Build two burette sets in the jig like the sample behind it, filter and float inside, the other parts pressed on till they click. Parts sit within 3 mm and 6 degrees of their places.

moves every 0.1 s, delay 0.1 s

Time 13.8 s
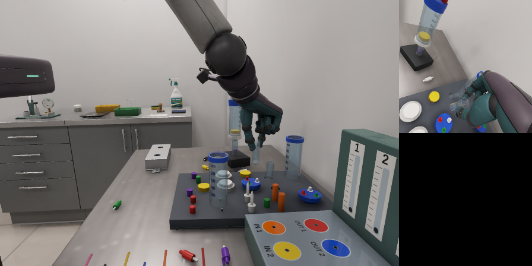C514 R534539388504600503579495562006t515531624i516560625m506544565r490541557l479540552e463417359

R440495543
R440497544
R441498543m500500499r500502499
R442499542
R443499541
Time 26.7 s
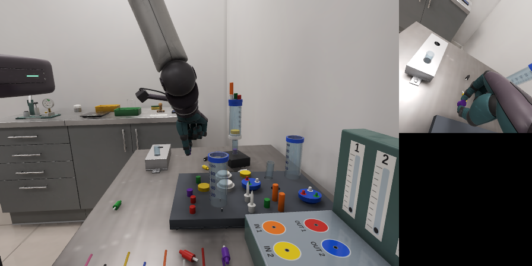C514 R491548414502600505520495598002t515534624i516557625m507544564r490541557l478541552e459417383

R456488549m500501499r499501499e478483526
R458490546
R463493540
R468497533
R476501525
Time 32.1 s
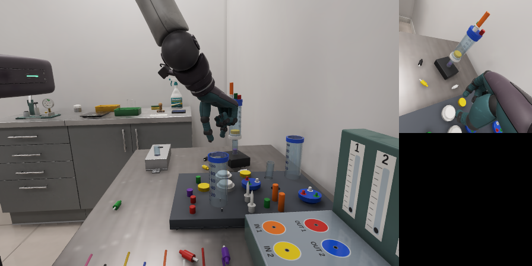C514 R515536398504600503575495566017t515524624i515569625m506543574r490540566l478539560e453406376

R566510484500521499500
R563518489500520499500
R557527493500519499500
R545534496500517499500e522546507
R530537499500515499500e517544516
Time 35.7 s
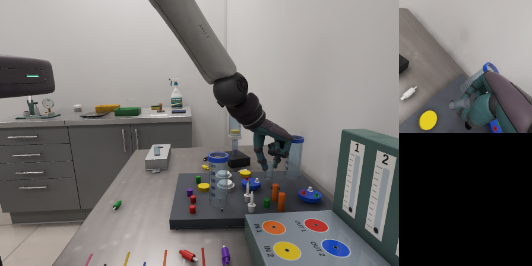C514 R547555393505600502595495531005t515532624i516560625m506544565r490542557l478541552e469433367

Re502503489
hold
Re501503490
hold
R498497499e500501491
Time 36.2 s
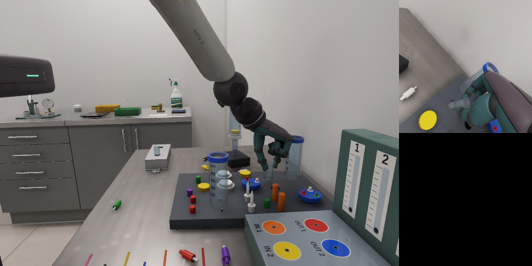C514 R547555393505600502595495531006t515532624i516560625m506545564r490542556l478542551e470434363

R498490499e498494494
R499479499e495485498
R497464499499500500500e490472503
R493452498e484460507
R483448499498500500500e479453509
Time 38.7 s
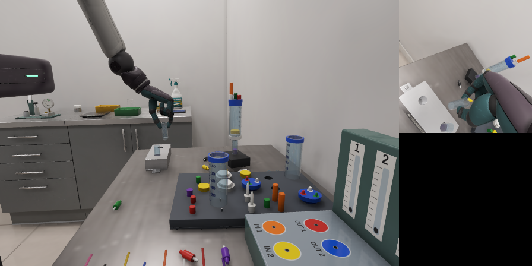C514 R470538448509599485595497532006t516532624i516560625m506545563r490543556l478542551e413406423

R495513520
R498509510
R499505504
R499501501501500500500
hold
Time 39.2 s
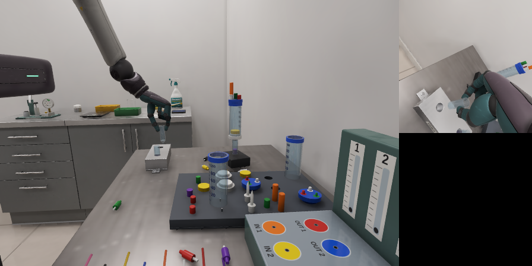C514 R468542457508598483595497532006t516532624i516560625m506545563r490543556l478542551e412411427

hold
R499500499
R496502502
R492504505
R491506506500500501500
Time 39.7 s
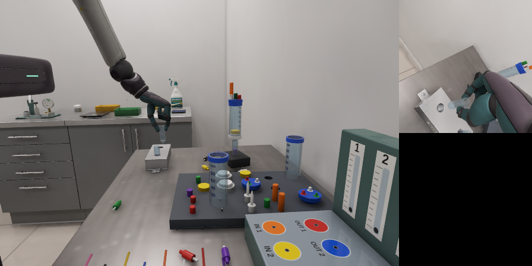C514 R467542457508598484595497532006t516532624i516560625m506545563r490543556l478542551e412411428

R492508505
R495508502
R498508501
R499509500
R499510499
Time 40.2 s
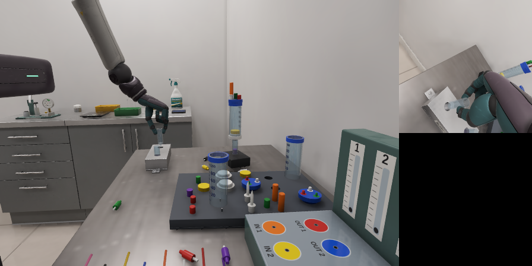C514 R465545459507598484595498532006t516532624i516560625m506545563r490543556l478542551e412414429

R499511499
R499511499
R499509499
hold
R499503499
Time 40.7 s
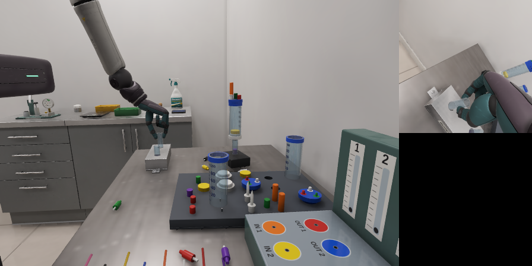C514 R465550459508598484595498532006t515532624i516560625m506545563r490543556l478542551e413417431

hold
hold
R500500502
R500498505
R497498504
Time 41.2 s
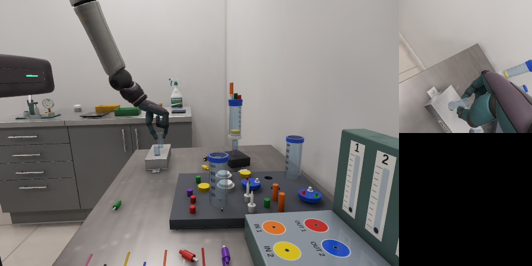C514 R465550459508598484595498532006t515532624i516560625m506545563r490543556l478542551e413417431

R495499501
R494500496
R495501493
R499501492
R502501492
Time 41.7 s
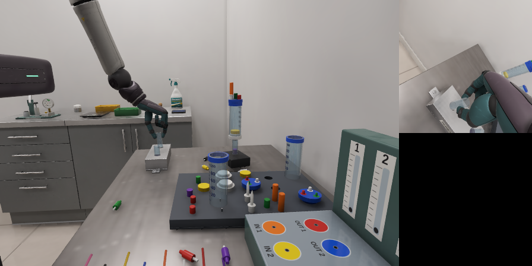C514 R464549459508598484595498532006t516532624i516560625m506545563r490543556l478542551e412417431

R505501495
R506501498
R505501502
R503501504
R499502503
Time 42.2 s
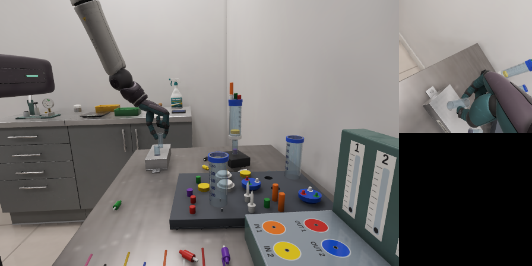C514 R466550458507598484595498532006t515532624i516560625m506545563r490543556l478542551e413417431

R496502501
R495502500e495503504
hold
hold
hold
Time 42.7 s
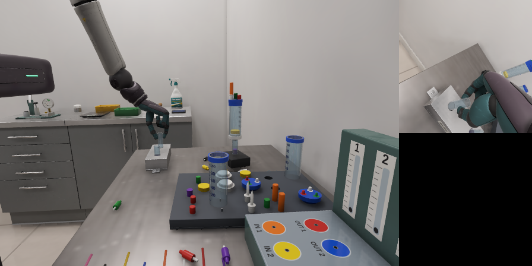C514 R465550459508598484595498532006t514532624i516560625m506545563r490543556l478542551e413417431

R499502499
hold
R498501500
R496499502
R494498502
R495499498
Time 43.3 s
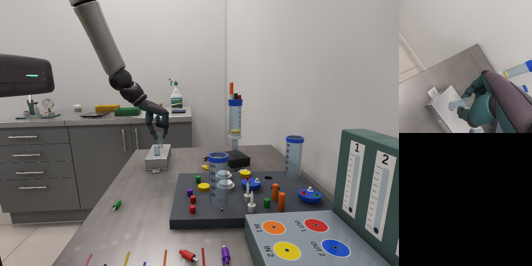C514 R465550459508598484595498532006t515532624i516560625m506545563r490543556l478542551e412417431

R497500494
R501500492
R503500493
R506501496
R506501500
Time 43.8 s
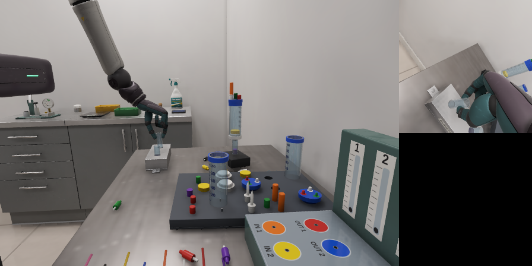C514 R464549458508598484595498532006t516532624i516561625m506545563r490543556l478542551e412417431

R505501504
R502500506
R498500506
R496500504
R496501499
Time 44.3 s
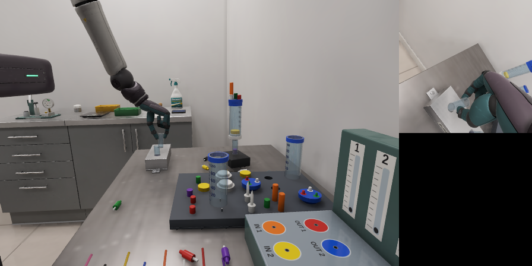C514 R466550459507598484595498532006t516532624i516560625m506545563r490543556l478542551e413417431

R497501496
hold
hold
hold
Rt501515495
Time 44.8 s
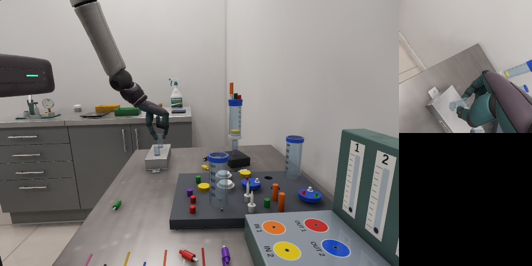C514 R465550459507598484595498532006t516532624i516560625m506545563r490543556l478542551e413418432

hold
R499500499
R499504499
R499509499
R500512499
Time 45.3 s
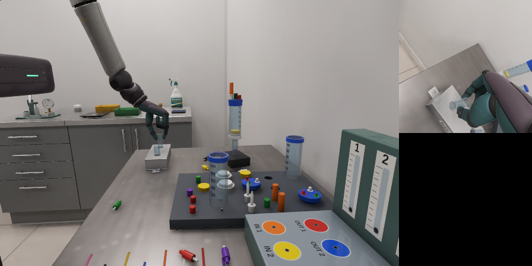C514 R465551459507598484595498532006t515532624i516561625m506545563r490543556l478542551e413418432

R500513499t501511497i502489497
R500509499t500504499i500496499
Rt500499500i500501500e497506504
Rt501497500i500503500
Rt501495500i500505500
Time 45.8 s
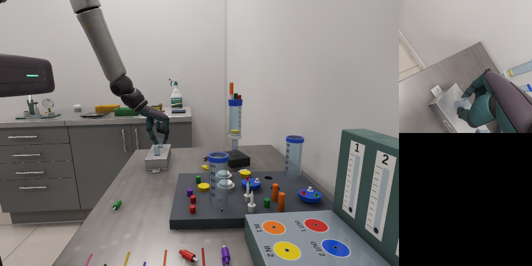C514 R465555459507598484595498532007t515531624i515562625m506545563r490543556l478542551e413422434

Rt501494500i500507500m500499505r500498503l501498502
Rm500499504r500498506l500499503
Rt500498501i500503500m500498507r500499504l501498505
R499498499m500500506r500500503l500499503
R499490499m500500506r500500502
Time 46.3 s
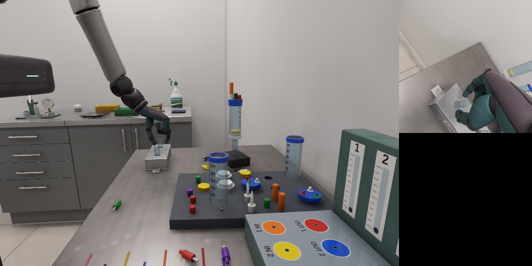C514 R465555459507598484595498532017t515524624i515569625m506543568r490541561l478540554e412422434

R499480499r500500502l500500502
R500466497501502500500r500500502
R501456493502505500500r500500502
R504454484502507499500r500500502l501500502
R508460472502508499500m500500501r500500502
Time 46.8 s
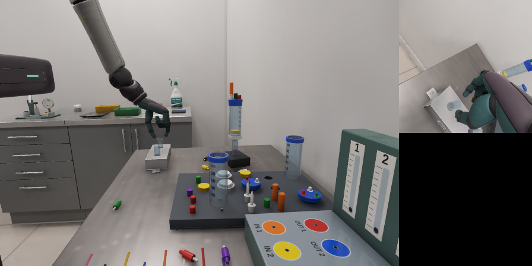C514 R465546459507599484595498530017t515524625i515570625m506543573r490541564l478540558e412414430

R512474457503508500500e498475481
R517486444503509500500r500499501
R520498435503510500500
R521505431503511500500t500502500i500499500
R521511429504511500500t500507499i500495499m500501499
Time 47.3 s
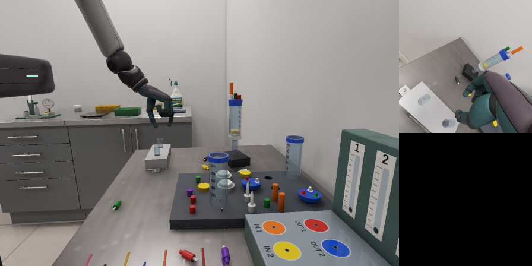C514 R471536442506599488598496519017t515524625i515570625m507543574r490540566l479539559e413404422

R521514428504511499500t500503500i500497500m500501500
R521517429504510499500t500506498i500495499r500500499
R520518430504510499500t500499500i500501500r501500500
R520519431504510500500i499500500r500500501
R520519431504511500500r500500501
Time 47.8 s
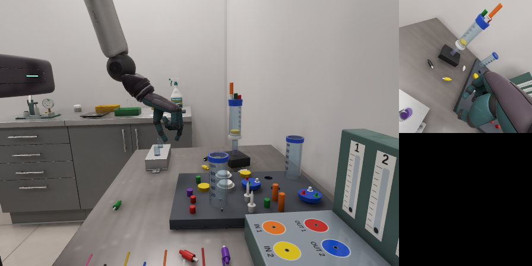C514 R481542414505599492600495503009t516530624i516565625m507544574r490540566l479539559e430406413

R520521431504511500500
R520521433504510499500
R518522436504510499500
R517522441503509499500
R513522451503508499500
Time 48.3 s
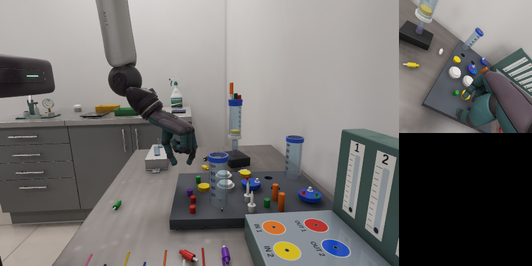C514 R490550388505600496599495489012t515528624i515566625m507544574r490540566l479539559e451413395

R510523463502506499500
R505522477
R502520488501502500500
R500513495
hold
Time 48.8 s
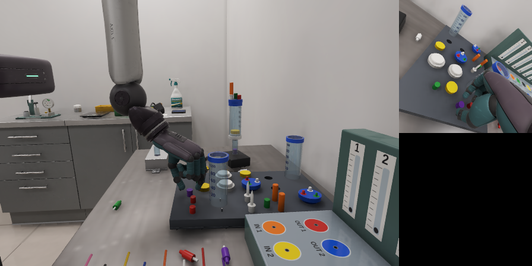C514 R494560374505600499598495481012t515528624i515566625m507544574r490540566l479539559e461422385

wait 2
R499500499
hold
Rt500503500i501498500r500500499
Rt500508498i501493498m500500499r500500498l500500499
R499499500t499505500i500496500m499500500r500501500l500499500
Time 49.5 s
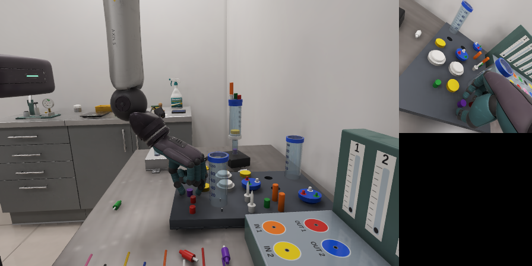C514 R494562373505600499598495480012t515528624i515566625m507544574r490540566l479539559e462424384

Rr500500501
Rt500501501i500499501m500500501r500500501l500500501
Rt500503500i500497500
Rt500504500i500496500
Rt500501500i500499500
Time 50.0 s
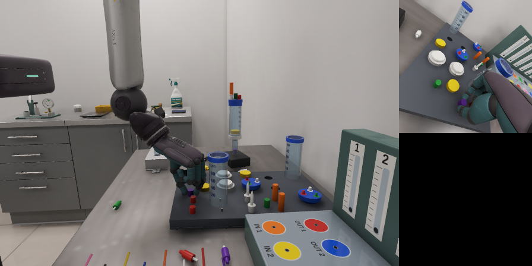C514 R494562374505600499598495480003t515534624i515561625m506544574r490540566l479539560e462424384

Rt501506498i501494498m500500499r500500499l500500499
Rt502512496i502489496m500500497r500500497l501500497
Rt502516494i503485494
Ri502486495m500500497r500500497l501501497
R498497500m500500497r500500497l501500498
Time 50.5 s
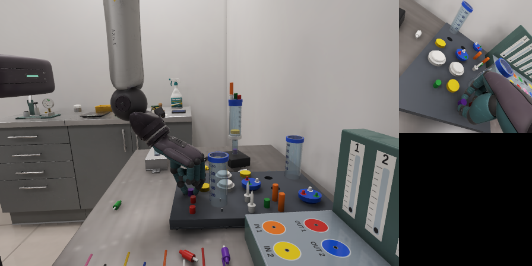C514 R494562374505600499598495480001t515536624i516559625m506544572r490540564l479539557e462424384

R498491502m500500497r500500497l500500498
R495486510m500500497r500500497l500500498
R492483522500498500500
R487483536500497500500m500500497r500501497l500501498
R484482550500495500500
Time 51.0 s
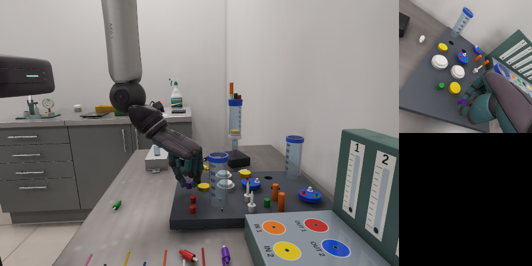C514 R493557378505600499598495481001t515536624i516560625m507544568r490540560l479540554e460421387

R481482559500494500500
R479483565500494500500t501514495m500500497r499501498l500501498
R478484567500494500500
R477486568500494500500
R478486568500494500500m500501499r500502499
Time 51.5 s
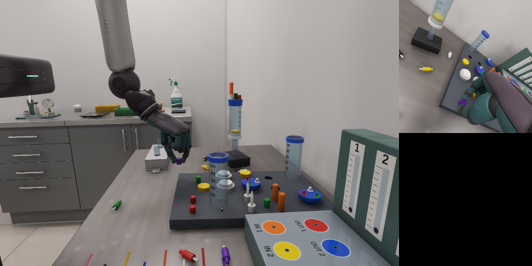C514 R485551402505600499599495489001t515536624i516560625m507544564r490541556l478541551e447414402

R477488568500494500500
R478488568500493500500
R477489569500493500500
R478490567500494500500
R478491566501494500500
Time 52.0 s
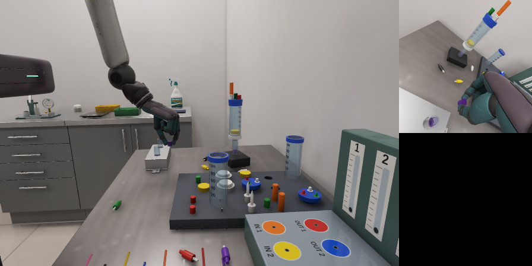C514 R476546430505600499600495498001t515536624i516560625m507545563r490543556l478541551e430411417

R480493561501495500500
R482496553501495500500
R486499542500496500500
R489502531500497500500
R493503520
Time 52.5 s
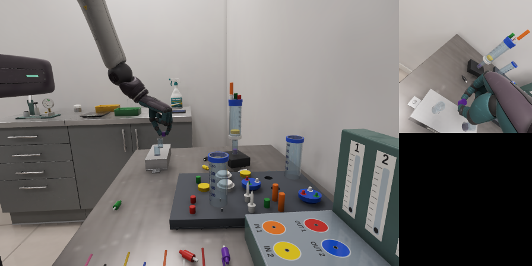C514 R469545452505600500600495504001t515536624i516560625m507545563r490543556l478541551e420411424

hold
hold
R498500500
hold
R499500499
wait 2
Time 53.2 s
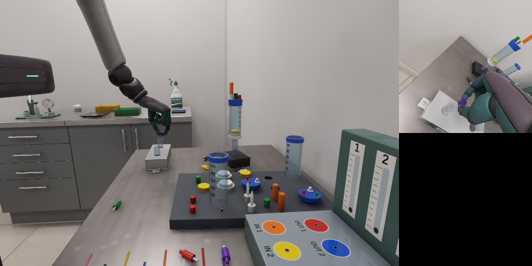C514 R467546456505600500600495505001t515536624i516560625m507545563r490543556l478541551e419413426

R500499499
R501499499
hold
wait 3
R495501503
R490502506
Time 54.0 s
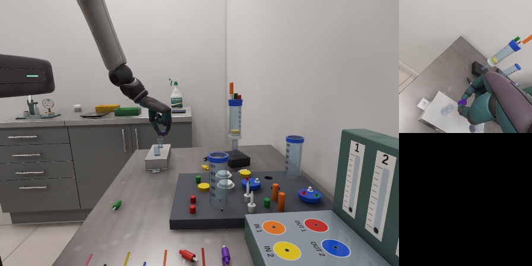C514 R468546456505600500600495505001t515536624i516560625m507545563r490543556l478541551e420413425

R488504508500500501500
R490506507
R494508504
R496508501
R498508500
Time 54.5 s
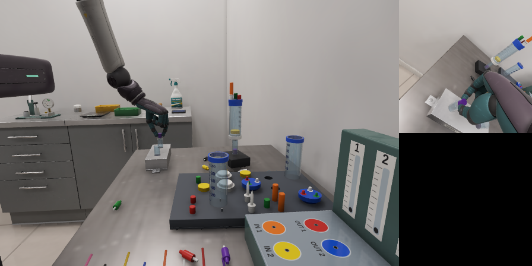C514 R465548458504600500600496505001t515536624i516560625m507545563r490543556l478541551e419415427

R499507500
hold
R499502499
hold
hold
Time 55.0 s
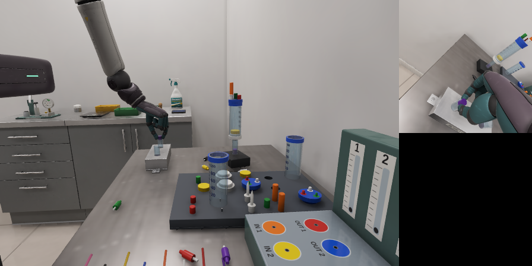C514 R464550459504600500600496505001t515536624i516560625m507545563r490543556l478541551e419417428

hold
Rt502511497i502489497
Rt501504499i501496499
Rt500499500i500501500
Rt500497500i500503500
Rt500495500i500505500
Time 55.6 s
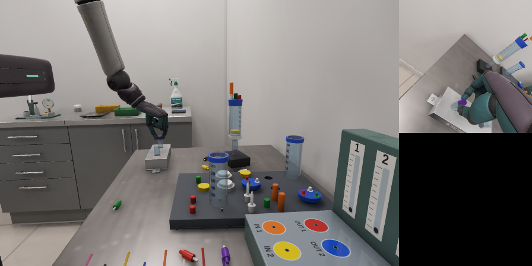C514 R464550459504600500600496505003t515535624i516561625m507545563r490543556l478541551e419417428

Rt500493500i499506500m500498503r500498504l500500503
Ri499506500m500499503r500499503l500499503
Rt500497500i499502500m500498507r500498507l501498506
R500498499i500499500m499500507r500500504l500499504
R501495497r500500504
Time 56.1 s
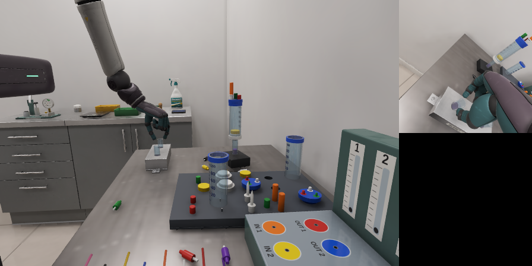C514 R464550459504600500600496505013t515528624i515568625m507544567r490541560l478540554e419417428

R504491493500499500500t500493500i500505500m500501504r500500502l500500502
R512489483500497500500t500485500i500514500r500500502e501490493
R521490472500495500500m500500502
R531493460500493500500r500499501l501500501
R538496451500491501500i500503500r500499501
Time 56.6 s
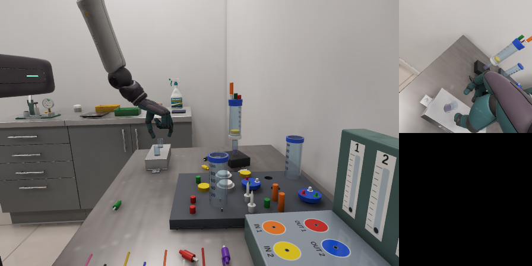C514 R468547455504600500600496508030t515516624i515578625m506544574r490541565l478540558e420414426

R542499445500490501500
R544501442500489501500r500500501
R543503442500489501500
R543504442500488501500
R543506442500488501500
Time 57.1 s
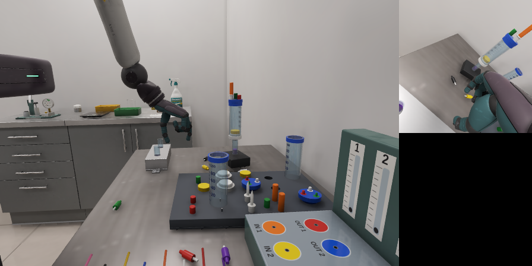C514 R485547434503600500598497521035t515512624i515581625m506544574r490540566l479540559e437412412

R544507442500488501500
R544509443500489501500
R544511444500489500500
R541515446500489500500
R538517450501490500500
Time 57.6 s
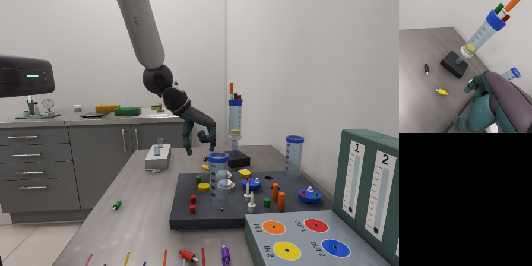C514 R504551412501600500593499537035t515512624i515581625m506544574r490540566l479540559e457415384

R530521459501492500500
R522523469501494500500
R513523481500496500500
R506520490
R502513496500499500500
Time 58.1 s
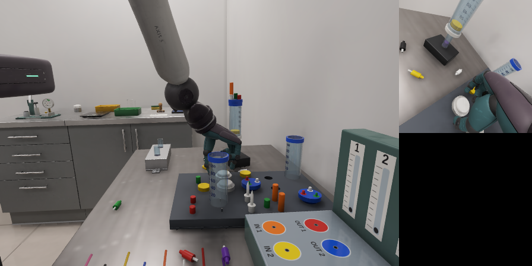C514 R516559397501600501589499547035t515512624i515581625m506544574r490540566l479540559e467426361

hold
R498503499
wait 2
R498501499t500501500i500499500
R497500499t500508500i500493500m500500499r500500499
Rt501514499i501487499m500500497r500500497l500500498
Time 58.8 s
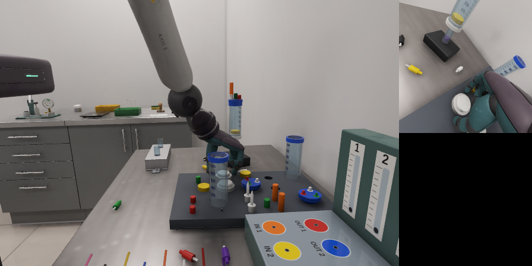C514 R517562396501600500588499547035t515512624i515581625m506544574r490540566l479540559e468429359

R497499499t501518498i501483498
R498493499t501516497i501485497m500500497r500500497l501500497
R497486500t501515497i502485497m500500497r500500497
R493478504i502485497m500500497l501501498
R486474510m500500497r500500497l500500498
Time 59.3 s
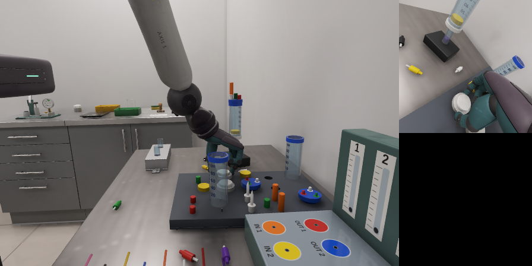C514 R516561396501600500588499547023t515520624i515574625m506544570r490540562l479540556e467427359

R476471520m500500497l500500498
R466471528m500500497r500500497l500500498
R459472534
R454474537m500500497r500501498l500501498
R452476539
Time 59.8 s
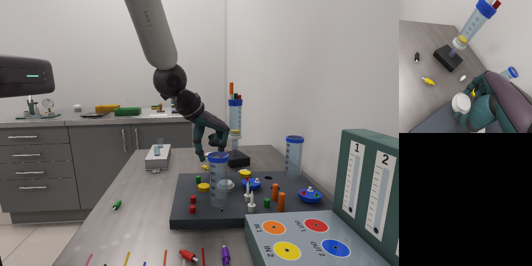C514 R507550404501600501588499547023t515520624i515574625m506544565r490540558l479540553e461415369

R451478540
R450482541m500501499r499501499l500501499
R450485541
R451489540
R455492537r500501499
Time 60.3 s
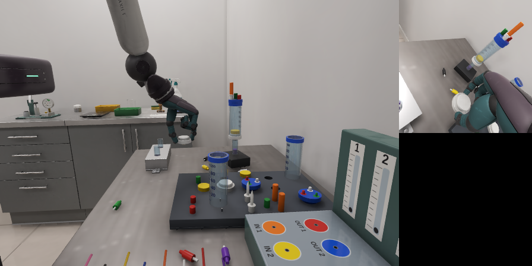C514 R487542420501600501588499547024t515520624i515574625m506545563r490542557l478542551e449405387

R460499532
R467504526
R477509518e493508521
R485511511
R492509505
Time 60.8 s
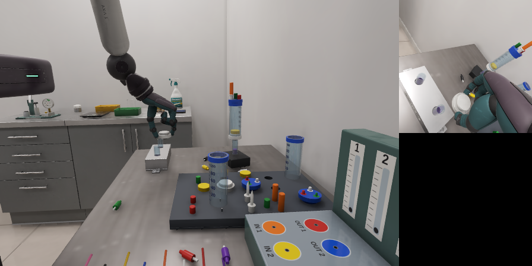C514 R472542433501600500588499547024t515520624i515574625m506545563r490542556l478542551e440404401

hold
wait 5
R498499499
hold
hold
R492500502
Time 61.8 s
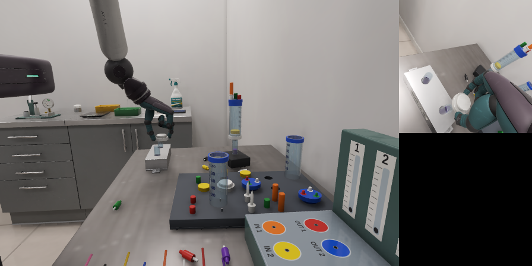C514 R470544434501600500588499547024t515520624i515574625m506545563r490542556l478542551e440406403

R487502503
R484505504
R486508503
R491509501
R495509500501500500500
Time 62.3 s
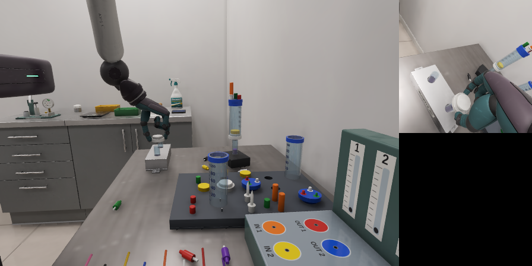C514 R466545435501600500588499547024t515520624i515574625m506545563r490542556l478542551e439407405

R497508500
R498508499
hold
hold
hold
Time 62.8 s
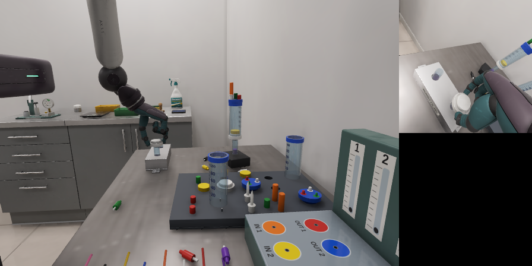C514 R465549436501600501588499547024t515520624i515574625m506545563r490542556l478542551e441411406

hold
Rt500507499i501492499
Rt500499500i500499500
Rt500498500i500502500
Rt500496500i500504500
Rt500494500i500506500m500499503r500499502l500499501
